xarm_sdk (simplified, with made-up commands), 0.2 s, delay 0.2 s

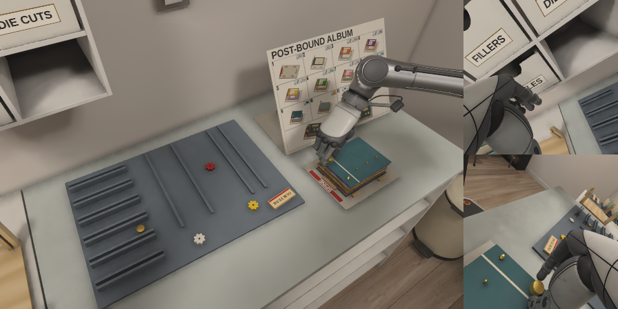R 507 -395 848, 1 -1 -100, -3 100 -1, 14, tips 15 30 134, 16 72 136, 7 47 79, -11 44 71. L 673 250 1166, 0 0 -100, -100 0 0, 104, tips 9 10 133, 25 -112 135, 7 -113 135, -11 -113 131. Base. Camera 253 168 1473, 51 -44 -74, -65 -76 0
right.set_servo_cartesian([506.9, -394.8, 848.1, -179.3, 0.6, -178.5])
right.set_gripper_position(112)
right.move_thumb(15.1, 29.6, 134.1)
right.move_index(16.2, 72.4, 135.7)
right.move_middle(6.8, 46.6, 78.6)
right.move_ring(-10.6, 43.5, 70.8)
left.set_servo_cartesian([673.3, 249.7, 1166.3, 179.9, 0.1, -90.0])
left.set_gripper_position(850)
left.move_thumb(8.8, 9.9, 133.1)
left.move_index(24.9, -112.5, 134.8)
left.move_middle(6.5, -112.5, 135.3)
left.move_ring(-11.3, -113.2, 131.3)
base.move(0.0, 0.0, 0.0)

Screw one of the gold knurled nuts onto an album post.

right.set_servo_cartesian([507.2, -392.7, 849.3, -179.7, 0.3, -144.6])
right.set_gripper_position(33)
right.move_thumb(16.4, 35.6, 134.1)
right.move_index(17.5, 63.1, 135.8)
right.move_middle(6.8, 46.6, 80.1)
right.move_ring(-10.6, 43.9, 70.3)
left.set_servo_cartesian([673.6, 250.4, 1166.0, 179.9, 0.0, -90.0])
